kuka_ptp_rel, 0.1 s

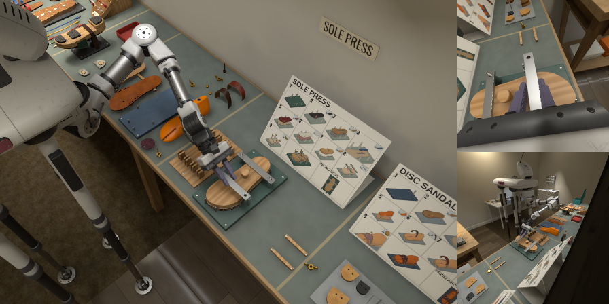R joints -19 106 101 128 -68 -28 142, 520 -424 957, 2 -74 -67, -100 -2 0, 23. Torso joints 644. Base. Camera 72 -943 2043, 39 45 -80, 75 -66 -1

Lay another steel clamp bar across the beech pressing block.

PTP_REL {A1 -0.23, A2 0.20, A3 0.31, A4 -0.34, A5 -0.65, A6 0.60, A7 0.85}
GRIP(0.0)
